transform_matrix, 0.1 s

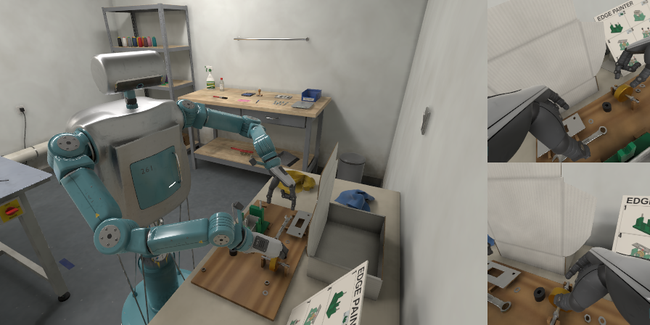R 622 23 102, -8 61 -79, 99 13 0, 22, tips 15 21 125, 15 72 125, 6 44 74. L 545 206 138, 4 -31 -95, -99 -12 0, 53, tips 15 -1 125, 15 -93 126, 6 -44 74. Base. Camera 907 -539 721, -52 73 -45, 82 57 -2
right matrix: -0.103 0.992 -0.077 0.622 0.783 0.129 0.609 0.023 0.614 0.003 -0.789 0.102; gripper: 0.022; thumb: 0.015 0.021 0.125; index: 0.015 0.072 0.125; middle: 0.006 0.044 0.074
left matrix: 0.118 -0.992 0.037 0.545 -0.942 -0.123 -0.311 0.206 0.313 0.002 -0.950 0.138; gripper: 0.053; thumb: 0.015 -0.001 0.125; index: 0.015 -0.093 0.126; middle: 0.006 -0.044 0.074
base: 0.000 0.000 0.000

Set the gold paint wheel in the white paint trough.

right gripper: 0.021
left matrix: 0.113 -0.992 0.049 0.574 -0.903 -0.123 -0.411 0.245 0.414 0.002 -0.910 0.132; thumb: 0.015 0.000 0.125
